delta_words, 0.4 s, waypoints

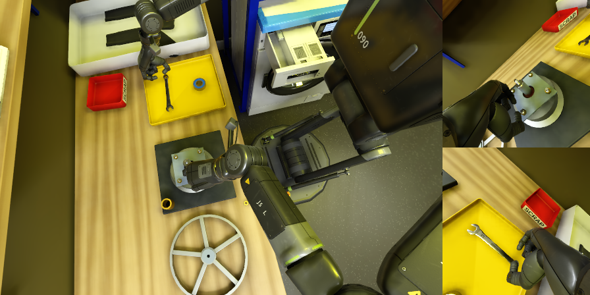R -273 660 516, 31 95 2, -90 30 -32, 15, tips 17 26 107, 17 68 108, 7 44 74, -10 40 66, -21 39 60. L -92 614 114, -8 100 -1, 99 8 8, 8, tips 17 -31 106, 18 -63 107, 7 -43 75, -10 -40 67, -21 -39 60. Base. Camera 710, -5 95 31, 100 6 0

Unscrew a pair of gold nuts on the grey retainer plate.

R right 4 up 40 near 17 cw 1 close 11t501508497i501492497m500500500r500500500l500500499 L up 1 tipaway 0 open 2t500501501i500499500m500500500r500500500l500500500 B500500500
